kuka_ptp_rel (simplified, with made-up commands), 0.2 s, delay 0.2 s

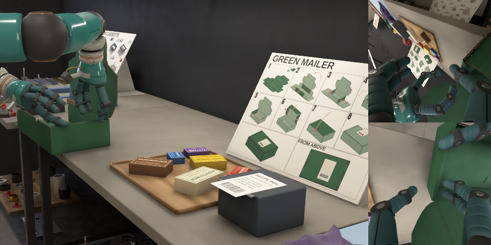R joints 94 50 -69 86 94 -77 -46, 550 -88 109, 10 23 -97, -22 95 21, 47, tips 0 -32 145, 12 32 147, -12 32 146. L joints 64 38 -61 124 17 -52 9, 455 -99 115, 58 -72 -39, 35 65 -67, 71, tips 0 45 144, 12 -43 145, -12 -43 146. Torso joints 466. Base. Camera 46 -1297 385, 53 81 -23, 84 -55 1

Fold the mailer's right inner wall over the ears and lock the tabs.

R: PTP_REL {A1 1.36, A2 -6.14, A3 -4.04, A4 -4.62, A5 -1.05, A6 -3.92, A7 4.83}
R: GRIP(35.7)
R: SET_thumb({thumb_x 0.0, thumb_y -0.5, thumb_z 1.6})
R: SET_index({index_x 0.0, index_y -0.4, index_z 1.0})
R: SET_middle({middle_x 0.0, middle_y -0.1, middle_z 1.0})
L: PTP_REL {A1 0.25, A2 -0.02, A3 0.06, A4 0.10, A5 0.06, A6 -0.22, A7 -0.01}
L: GRIP(86.3)
